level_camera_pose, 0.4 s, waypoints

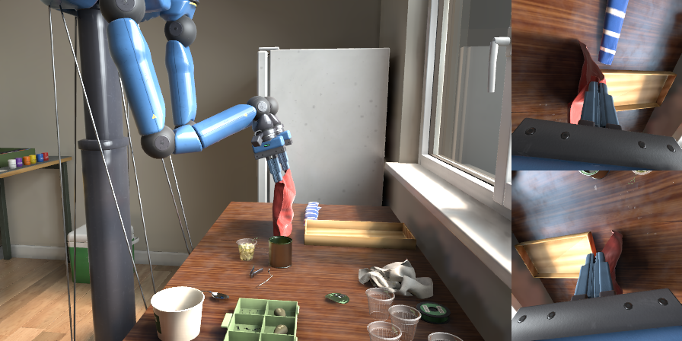R 68 246 1292, 28 96 -5, -95 28 17, 2. L 108 246 1510, 28 96 -4, 94 -29 -17, 1. Base. Camera 1215, 0 17 99, 100 0 0
R517561573528596495405528517002 L527561628528596496594471483001 B500500500

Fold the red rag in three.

R505570575519598496403519517002 L515570630519598497597481482001
